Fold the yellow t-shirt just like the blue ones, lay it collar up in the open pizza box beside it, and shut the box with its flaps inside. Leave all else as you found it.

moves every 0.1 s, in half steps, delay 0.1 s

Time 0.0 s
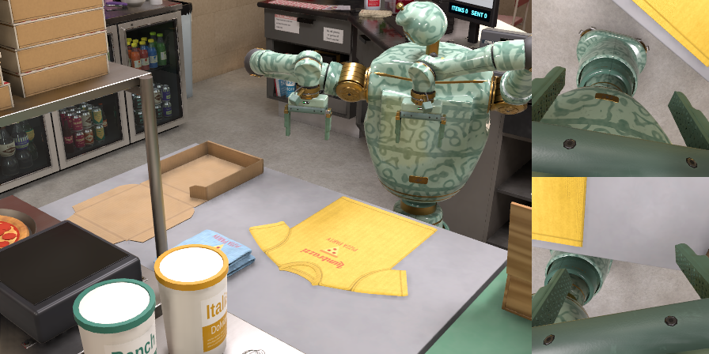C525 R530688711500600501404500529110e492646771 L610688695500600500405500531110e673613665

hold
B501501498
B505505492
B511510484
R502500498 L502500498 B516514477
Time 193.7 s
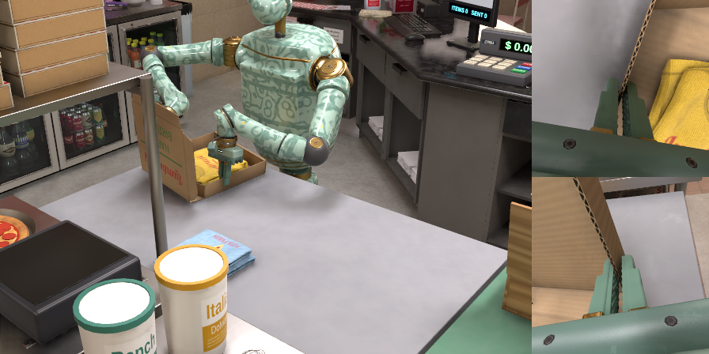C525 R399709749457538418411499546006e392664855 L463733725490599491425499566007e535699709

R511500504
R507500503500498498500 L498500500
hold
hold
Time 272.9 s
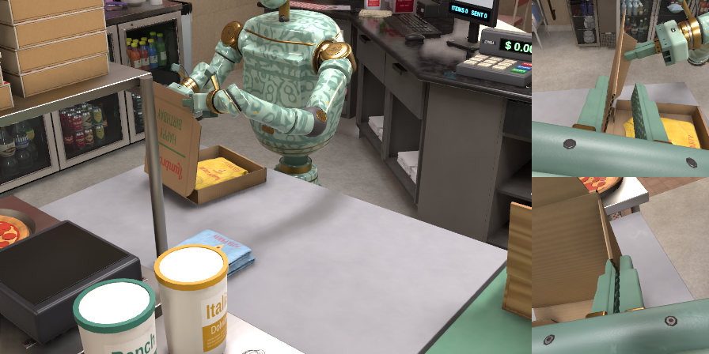C525 R408683753431540440435502576002e431709838 L441659712435526571576522561019e532674709

L499498496495500507493
L502498500495500505500
L502500502494500508496
L503500503492500510500
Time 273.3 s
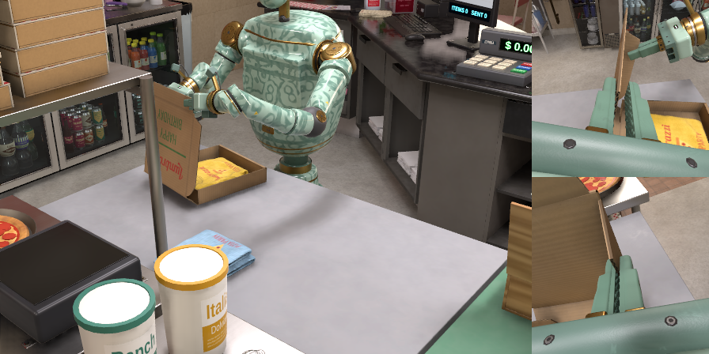C525 R409683753431540440435502576002e431709838 L440658711434526570575528560006e532675709

L505502503489500515497
L505500505484500520500
L505502505479500525500
L505502505477500528500
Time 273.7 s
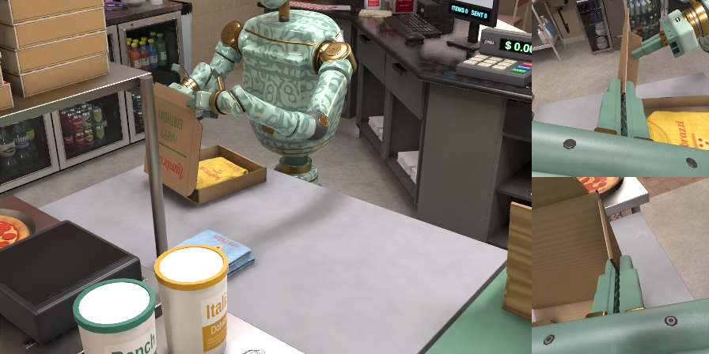C525 R409683753431539440435502576002e431709838 L441659712430524567569545556002e534680710

L507504505476502528500
L507504505476502530504
L505506505476502530500
L506506507474502530500
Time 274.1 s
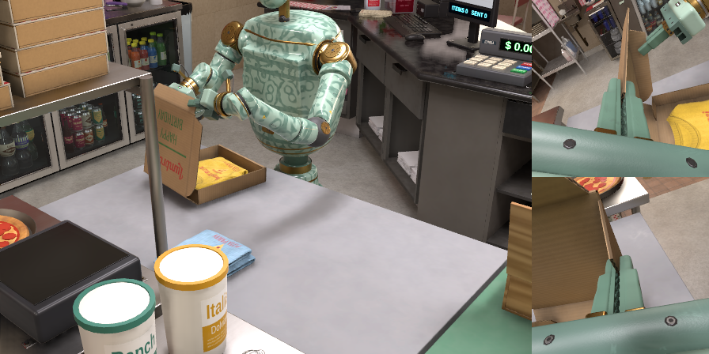C525 R409683753430539440435502576002e431709838 L442660713425520564557567547002e535686713

L506506507474502530500
L505506505476502528500
L505506505476502528500
L503506505476502528500
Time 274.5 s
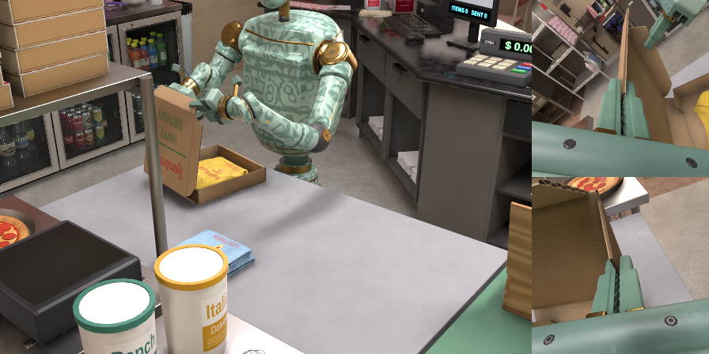C525 R409683753430539440435502576002e431709838 L443661713422514560541585533002e536692717

L503508505476502530500
L503508505476502528500
L503506503477504526500
L503506503481504523500
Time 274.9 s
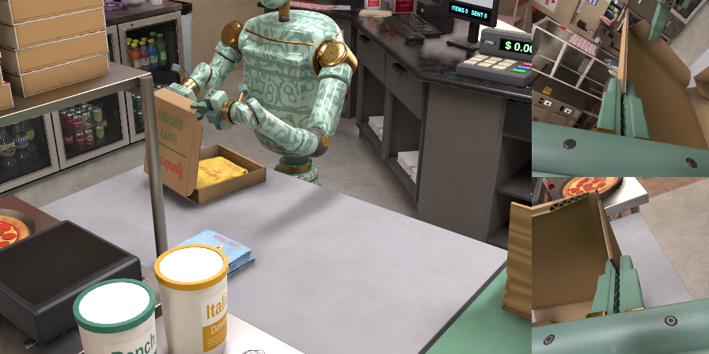C525 R409683753430539440435502576002e431709838 L444663714419508558522596517002e535697721

L503504503489502513500
hold
hold
L501502504490504510500
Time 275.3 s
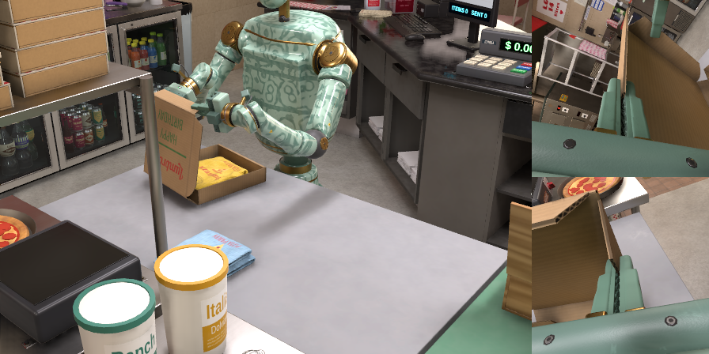C525 R409683753430539440435502576002e431709838 L444663714419506558516598513002e535699723

L501506506482504520500
L501508506477504526500
R500498500 L501508506476502528500
L501508504474502528500
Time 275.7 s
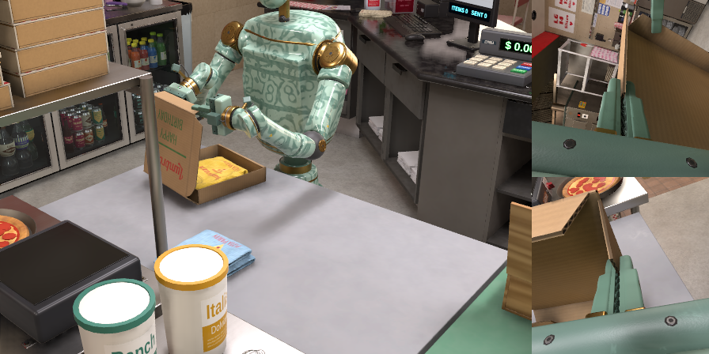C525 R408683754430539440435502576002e431709838 L444664714418500558498600498002e533702727

L501508504474504528500
L500508502476504528500
L498510502476504528500
L498508502474502528500
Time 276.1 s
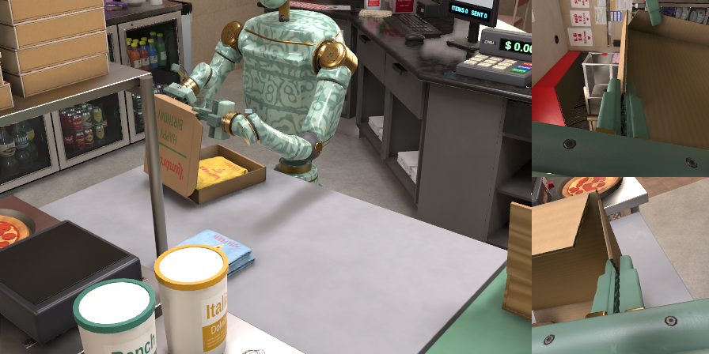C525 R408683753430540440435501576002e431709838 L444666714420492559477595481002e530704731

L498508502474502528500
L498508500476502528500
L498506500476502528500
L496506501476502528500
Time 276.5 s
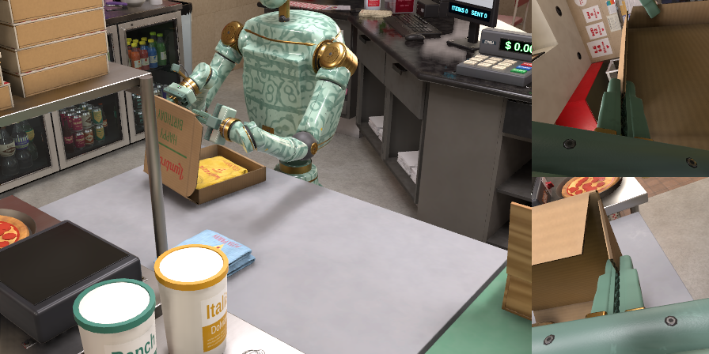C525 R408683753430540440435501576002e431709838 L443668714422486561458584465002e526704733

L496506501477502526500
L496504499479502523500e479492507
L498504498480502521500e474492510
L498502500484500520500
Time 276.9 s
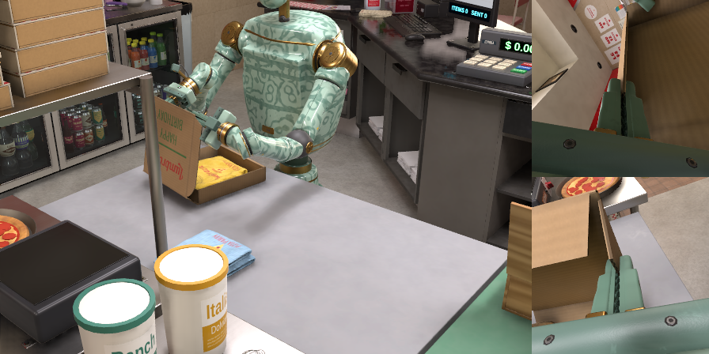C525 R408683753430539440436501576002e431710838 L443669713425482564444569454002e522703735

L498502502487500517500e479492509
L498500502490502512500
L498500502494502508500e483492506
hold
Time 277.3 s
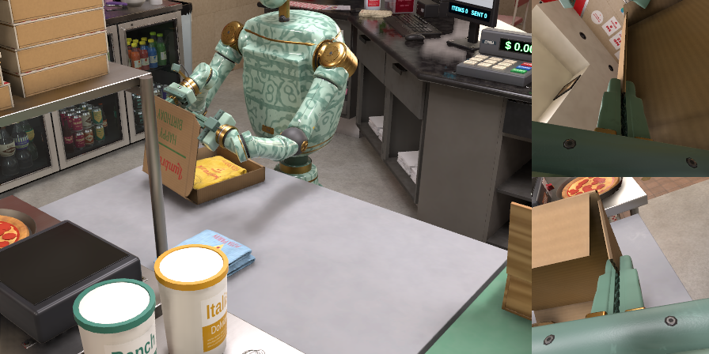C525 R408683754430539440436501577002e431709838 L442669713427480565439561449002e519702736

hold
hold
hold
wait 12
L501498504503502495500
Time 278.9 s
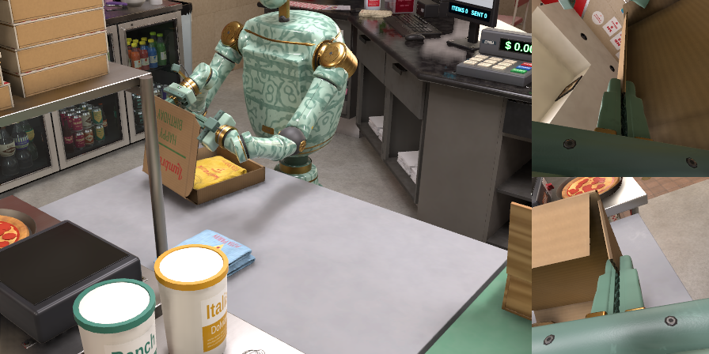C525 R408683754430539440436501576002e431710838 L442669713427480565439560449002e518702737

L503496505510500488500
L503494505516500480500
L505494505521502475500
L505494505524502472500
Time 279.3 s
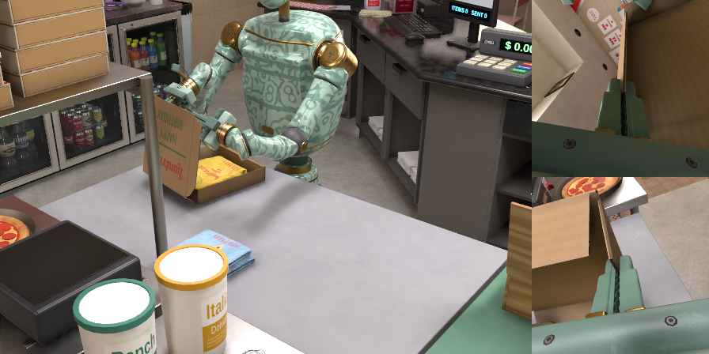C525 R408683754430539440436502576002e431710838 L443668713424483563446571454002e520703737

L503492505524500470500
L503492505524500470500
L503494503522500470500
L503494503522500470500
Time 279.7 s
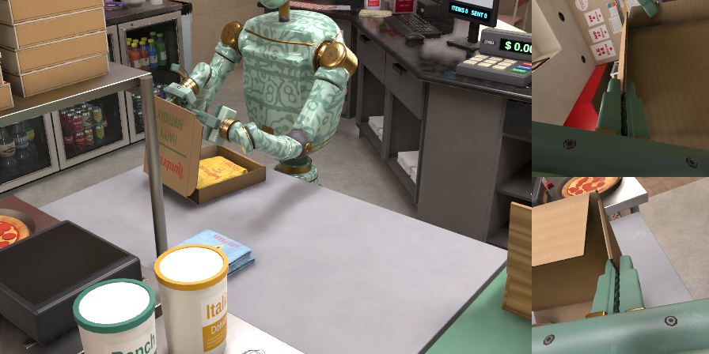C525 R408683754430540440435502576002e431710838 L443667714421488561463588469002e524704735

L503492503522500470500
L503492503522500470500
L502492502522500470500e510494488
L500494502522500470500
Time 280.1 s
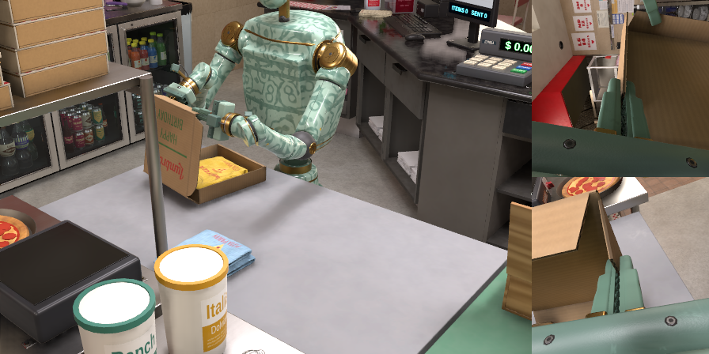C525 R408683753431540440435502576002e431710838 L444665714420495559483597486002e527704732

L500494502519500473500
L500496502516500478500
L500496500511498483518
L500498500506500488500
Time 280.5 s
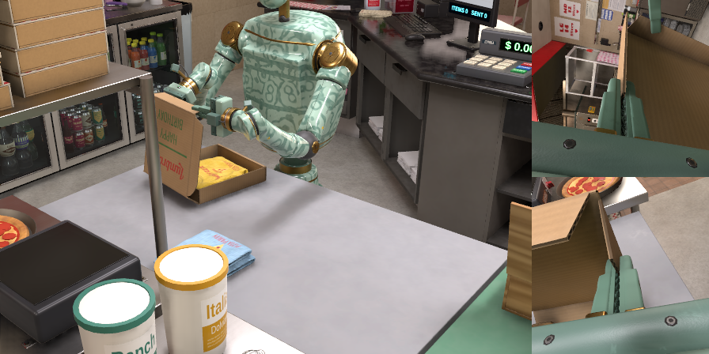C525 R408683753431540440435502576002e431710838 L444664715419500559500600500002e529702729

L502496500505500493524
L515496493505500495500
L527496482505500493508
L541492470508500488500
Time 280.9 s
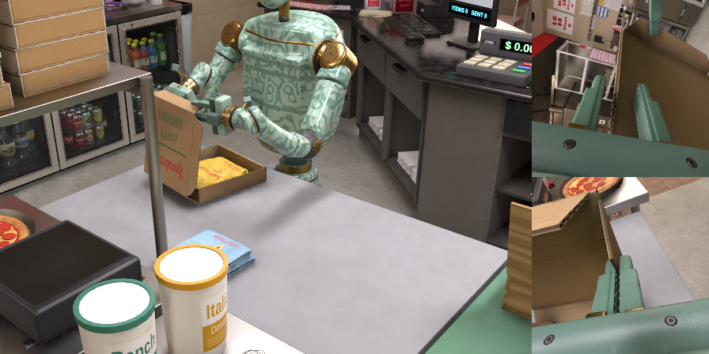C525 R408683753431540440435502576002e431709838 L446664713419502559506600504040e531701726

L546490467511498485500
L532494478508498490500
L511496493503500497500
L500498500
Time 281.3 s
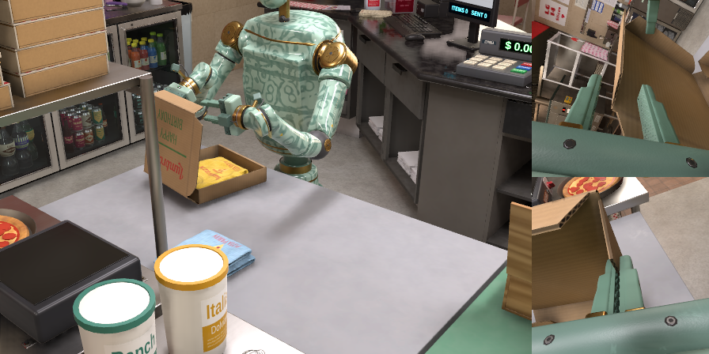C525 R408683753431540440435502576002e431709838 L453663708419505559514599510040e537699722

hold
hold
hold
hold
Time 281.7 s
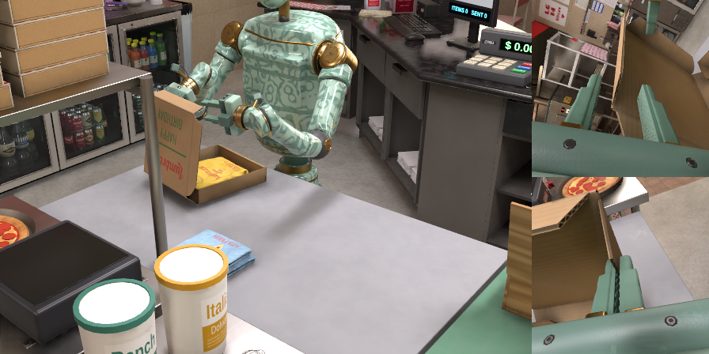C525 R408683753431540440435502576002e431709838 L453663708419505559514599510040e537699722

L517490494508494488503
L534482488515490476504
L540480485518488471500
L533486484518488471500
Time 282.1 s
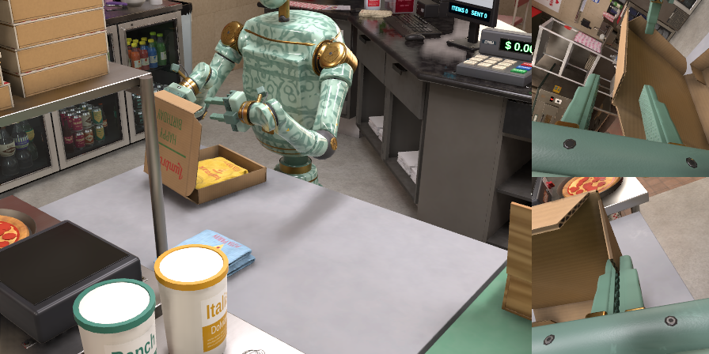C525 R408683753431540440435502576002e431709838 L458660706417512555526594520044e544697718

L525492484518488471500
L519494485518490469500
L513496487518492469500
L508498488518492469500
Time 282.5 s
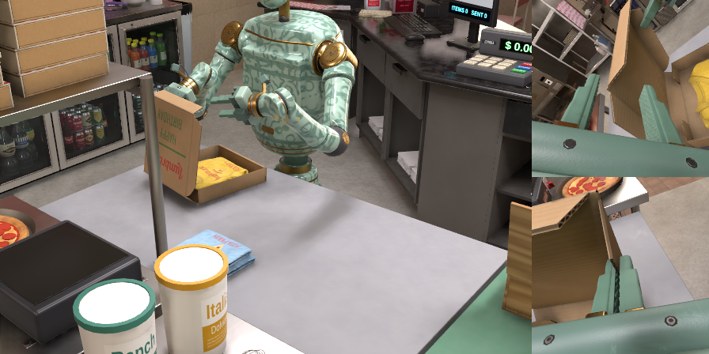C525 R408683753431540440435502576002e431709838 L462659703417523551544583535044e551691712

L501502487517492467500
L495506487517492467500
L492514483515492468500
L491520479515494468500
